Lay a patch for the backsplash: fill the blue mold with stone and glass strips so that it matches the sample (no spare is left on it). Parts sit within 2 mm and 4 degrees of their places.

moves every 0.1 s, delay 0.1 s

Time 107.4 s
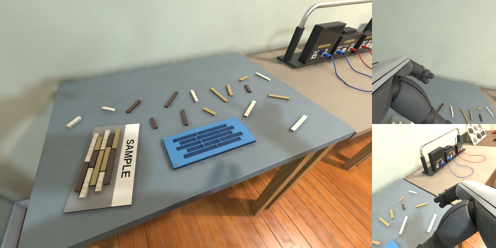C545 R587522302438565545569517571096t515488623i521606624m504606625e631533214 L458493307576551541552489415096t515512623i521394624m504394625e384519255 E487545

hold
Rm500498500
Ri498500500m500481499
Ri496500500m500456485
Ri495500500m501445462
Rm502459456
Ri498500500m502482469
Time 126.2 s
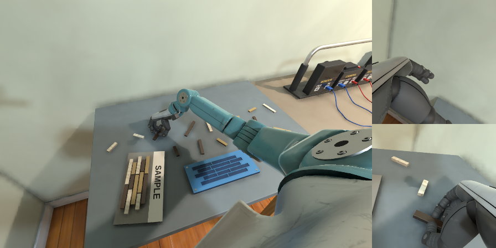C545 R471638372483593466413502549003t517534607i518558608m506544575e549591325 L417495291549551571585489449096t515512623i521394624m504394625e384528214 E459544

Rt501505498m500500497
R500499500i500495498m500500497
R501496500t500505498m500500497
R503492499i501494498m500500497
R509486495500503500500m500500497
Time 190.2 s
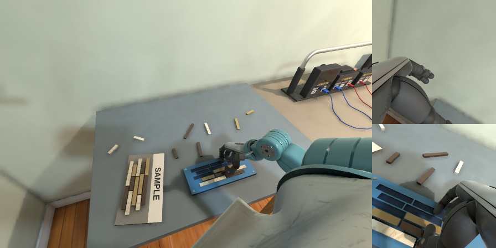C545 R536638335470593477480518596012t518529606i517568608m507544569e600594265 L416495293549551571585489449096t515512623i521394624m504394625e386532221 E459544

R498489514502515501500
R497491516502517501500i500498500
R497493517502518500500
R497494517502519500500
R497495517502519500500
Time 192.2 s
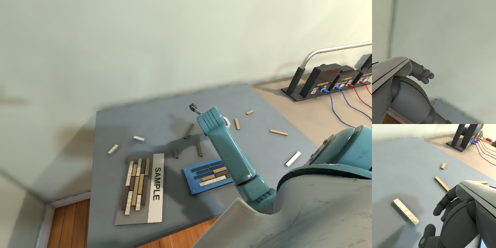C545 R529633374480593531590504543011t518528606i517565608m507544574e552614289 L416495293549551571585489449096t515512623i521394624m504394625e386532221 E459544

R496504519501517498500e480493523
R496505517501515499500e479494518
R496506514501512499500
R497505511501508499500
R498504507
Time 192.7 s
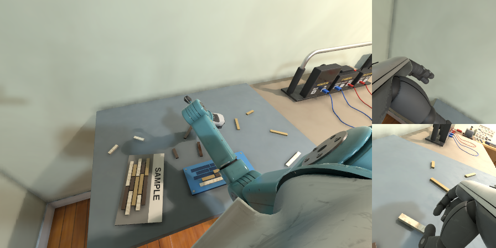C545 R528636382491593536598502520011t518528606i517565608m507544574e542611298 L416495293549551571585489449096t515512623i521394624m504394625e386532221 E459544

R499503503500501500500
hold
hold
R500505503500501500500
R499510506500503500500t500502501i500498500
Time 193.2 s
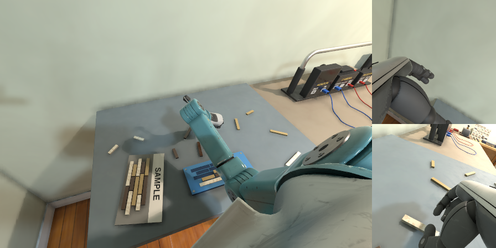C545 R528637383492593537598502519011t518528606i517565608m507544574e541610299 L416495293549551571585489449096t515512623i521394624m504394625e386532221 E459544

R498512508500503500500t500501500i501498499
R498513508500503500500t500504499i501496498m500500498
R499511506t500500499i500499500m500500501
R499508504t500501499i500498499m499500500
R499505503t500500501i500501501m499500501
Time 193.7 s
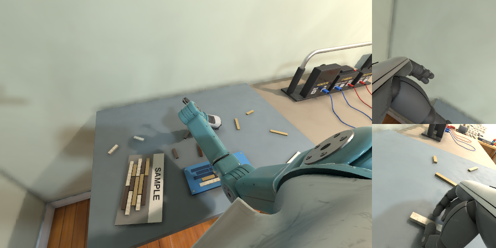C545 R527643387493593537599501515008t518531606i518562607m506544574e538609301 L416495293549551571585489449096t515512623i521394624m504394625e386532221 E459544

R499503502t500501500i500499500
R500502501t500500501i500501501m500500501
hold
hold
Rt500503500i500497500
Rt500505500i500495500
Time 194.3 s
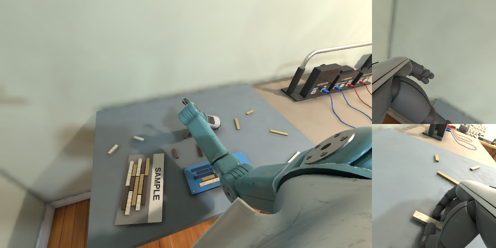C545 R527644388493593537599502515007t518531606i518563608m506544574e538609301 L416495293549551571585489449096t515512623i521394624m504394625e386532221 E459544

Ri500495500
Ri501495500
Rt500497500i500499500
Rt500500498i500498498m500500499
Rt500503497i500496497m500500497
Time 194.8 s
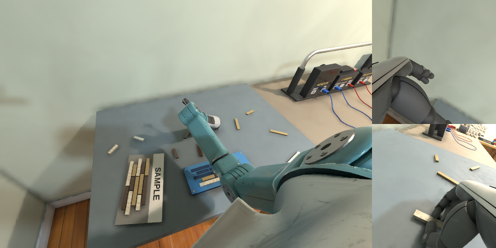C545 R527644388493593537599502515002t518534607i518558608m506544574e538609302 L416495293549551571585489449096t515512623i521394624m504394625e386532221 E459544

R500500500i501495497
R500499500i501496498m500500497
R500496499t500505499i501494498m500500497
R500492498500499500500m500500497
R499487494500495501500m500500497
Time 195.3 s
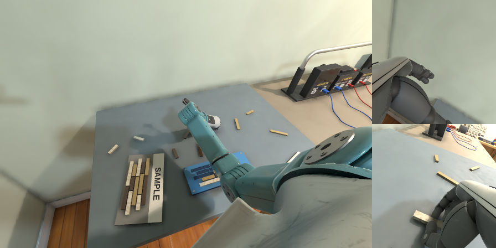C545 R527643387493593537599502515001t518534606i519557608m506544570e539609301 L416495293549551571585489449096t515512623i521394624m504394625e386532221 E459544

R499484489500491501500t501506498i501494497m500500497
R499485483499487501500
R498487480499484501500t501506497m500500497
R497489478499482501500e525507482
R497491477498481502500m500500497
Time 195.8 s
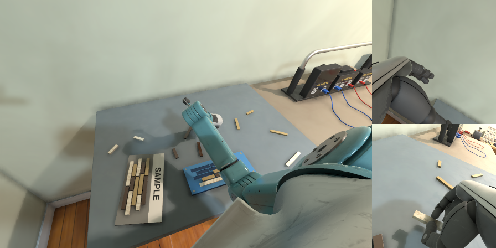C545 R526635379484593534593504535001t518534607i518557608m506544565e547613293 L416495293549551571585489449096t515512623i521394624m504394625e386532221 E459544

R497493476498480502500
R497494476498480501500
R497496476498481501500m500501499
R497497477498481501500
R496498477498481501500e526498485
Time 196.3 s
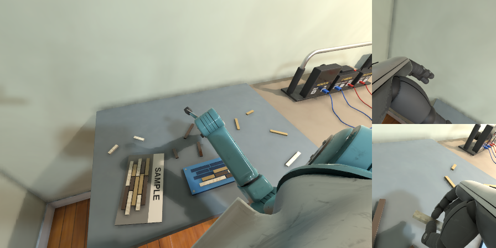C545 R523632366472593522575507566002t518534606i518557608m506544563e560614284 L416495293549550571585489449096t515512623i521394624m504394625e386532221 E459544

R496498477498481501500e527496486
R496498477498481501500e526495486
R497499477498481501500e524494487
R497500477498481501500e524494488
R496500477498481501500e524492489
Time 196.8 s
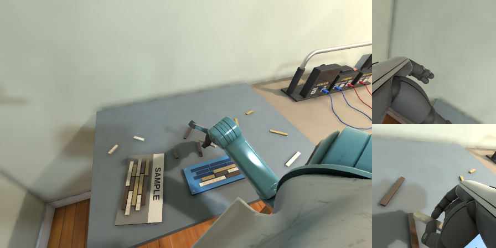C545 R521631354465593508548510587002t518535606i518557608m506545563e573612277 L416495293549550571585489449096t515512623i521394624m504394625e386532221 E459544

R496501477498481501500
R496502477497481500500
R496503477497481500500 L500500500
R495502477498481500500
R495503477498481500500
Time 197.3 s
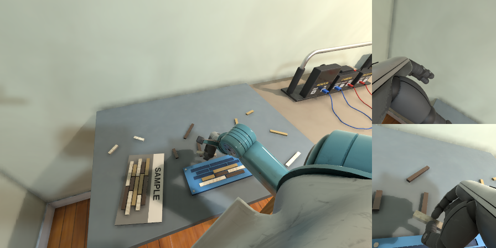C545 R519632341465593492515514598002t518535606i518557608m506545563e585606272 L416495293549551571585489449096t515512623i521394624m504394625e386532221 E459544

R496505477498481500500
R496506478498482500500
R496507480498484500500
R497508484498487499500
R498509488499490499500
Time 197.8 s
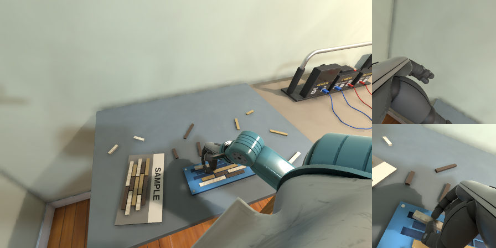C545 R517635329470593479484517597002t518535606i518557608m506545563e592601271 L416495293549551571585489449096t515512623i521394624m504394625e386532221 E459544

R498507493499494500500
R499505497499497500500
hold
R500501500
hold
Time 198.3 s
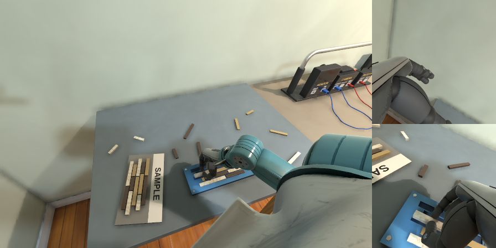C545 R516638326473593475476519595002t518535606i518557608m506545563e594600271 L416495293549551571585489449096t515512623i521394624m504394625e386532221 E459544

hold
R500504500500498500500
R500508500500497500500
R500508500500497500500
R500506500
R500504500
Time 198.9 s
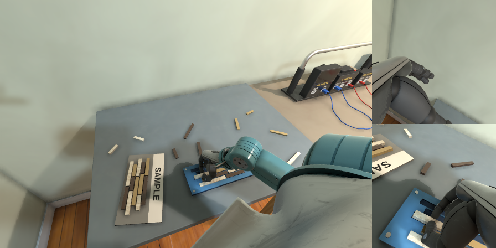C545 R516641326473593474473519594002t518535606i518557608m506545563e594600271 L416495293549551571585489449096t515512623i521394624m504394625e386532221 E459544

hold
R499502500
hold
R498502501
R498501501
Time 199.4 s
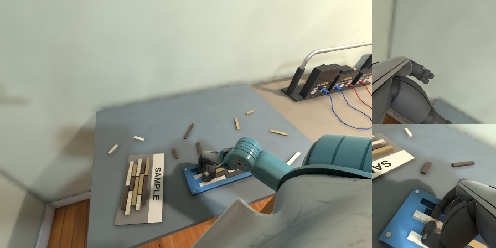C545 R516641326473593474473519594002t518534606i518557608m506545563e594600272 L416495293549551571585489449096t515512623i521394624m504394625e386532221 E459544

R498501501
Rt500505498i501495497
Rt500502499i500498499
Rt500499500i500501500
Rt500498500i500502500
Rt500497500i499503500
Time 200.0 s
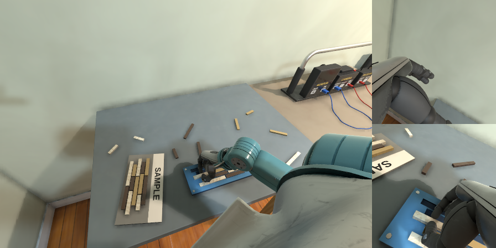C545 R515641326473593474473519594003t518533606i518557608m506545563e593600272 L416495293549551571585489449096t515512623i521394624m504394625e386532222 E459544

Rt500497500i499503500
Rt500497500i499504500
hold
Ri499504501
hold
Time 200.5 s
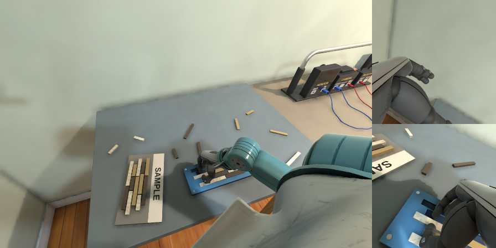C545 R515641326473593474473518594008t518529606i518560607m506545563e593600272 L416495293549550571585489449096t515512623i521394624m504394625e386532222 E459544

Ri499504502
Rt500501500
Rt500502500
Rt500499500i499508501m500500502
R499497501i499509501m500499506
R497492503500501500500i499509501m500498507
R491487508501503501500m500499507
R483483512501505501500i500498500m500500506
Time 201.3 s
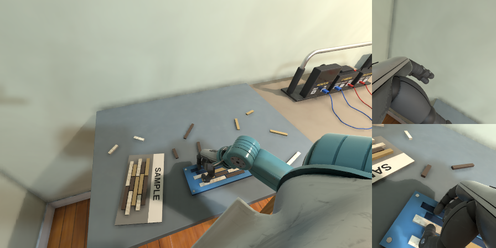C545 R514638328472593476475517595013t518528606i517569608m506543570e592601273 L416495293549551571585489449096t515512623i521394624m504394625e386532221 E459544

R473484519502508502500i501496499
R465486525502511502500
R460490529503513502500
R457493530503513502500i500499500m500500501
R457496530504513502500
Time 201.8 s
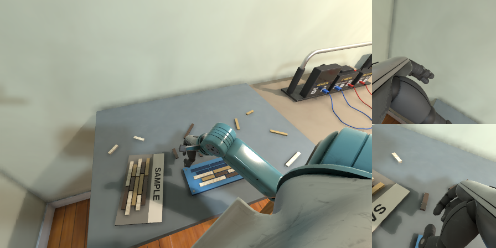C545 R495632341466593485493513599011t518528606i518565608m506543574e570611285 L416495293549551571585489449096t515512623i521394624m504394625e386532221 E459544

R457497529504513501500e449508520
R457499529504513501500e450504518
R457501530504513501500e450500515
R456503529504513501500e455494519
R457504529504512501500e461489524
